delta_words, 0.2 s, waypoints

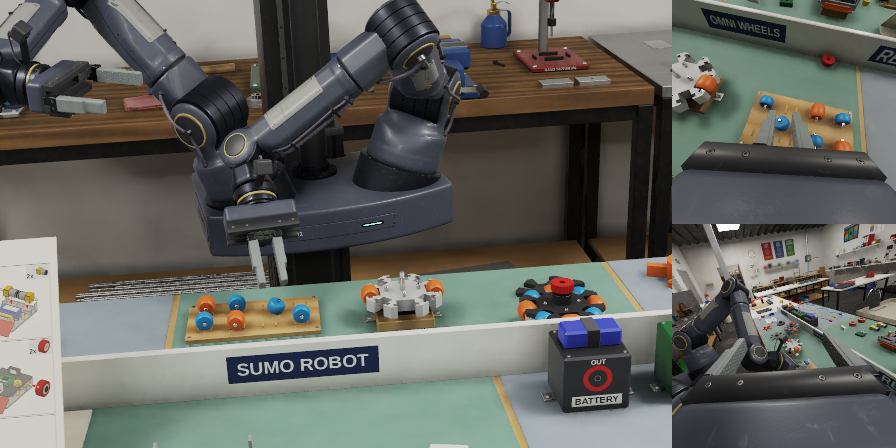R -351 378 1546, 96 7 -29, -29 10 -95, 110. L -133 653 1452, 17 65 -74, -98 0 -22, 22. Base. Camera 717, -2 37 93, 100 5 0

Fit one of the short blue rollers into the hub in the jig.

R right 1 tipaway 0 L right 2 down 8 near 2 ccw 5 B500500500
